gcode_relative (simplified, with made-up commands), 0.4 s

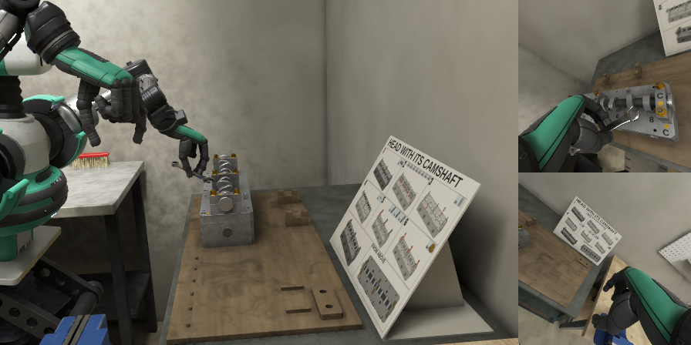R 345 -348 1216, 0 0 -100, 100 1 0, 30, tips 15 16 125, 15 78 126, 6 44 74, -10 40 66, -22 39 59. L 415 129 1032, -4 8 -100, -78 -63 -2, 9, tips 14 -35 125, 23 -58 125, 5 -58 125, -10 -43 56, -22 -42 51. Base. Camera 521 -1082 1341, 5 97 -26, 100 -6 -5

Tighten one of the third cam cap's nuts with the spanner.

T1 G91 G1 X0.0 Y0.0 Z0.0 A0.0 B0.0 C0.0 S30.4
T2 G91 G1 X-9.1 Y-23.0 Z-12.4 A0.1 B0.0 C4.8 S0.2
